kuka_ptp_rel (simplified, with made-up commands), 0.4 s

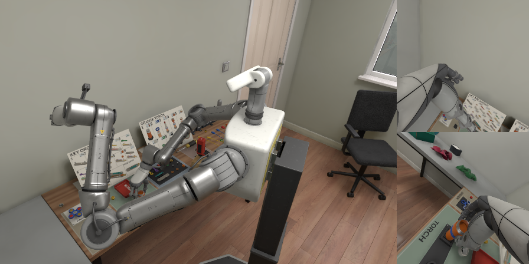R joints 61 30 -90 96 57 -33 9, 561 62 97, 0 -1 -100, 21 98 -1, 35, tips 14 24 134, 25 75 135, 7 75 135, -11 43 70. L joints 48 57 1 122 67 -89 91, 642 280 648, 27 -74 -62, -92 -38 5, 104, tips 9 10 133, 25 -112 135, 6 -113 135, -11 -113 131. Torso joints 887. Base. Camera -114 878 1152, 34 -77 -53, -90 -43 5

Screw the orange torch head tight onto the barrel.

R: PTP_REL {A1 -11.86, A2 -2.81, A3 9.85, A4 2.94, A5 -25.61, A6 -15.32, A7 27.50}
R: GRIP(18.8)
R: SET_thumb({thumb_x 0.8, thumb_y 8.1, thumb_z -2.8})
R: SET_index({index_x -0.1, index_y -4.2, index_z -1.5})
R: SET_middle({middle_x -0.7, middle_y -4.2, middle_z -1.1})
R: SET_ring({ring_x 0.0, ring_y 0.1, ring_z -2.7})
L: PTP_REL {A1 -0.10, A2 0.03, A3 0.09, A4 -0.03, A5 0.05, A6 0.04, A7 -0.08}
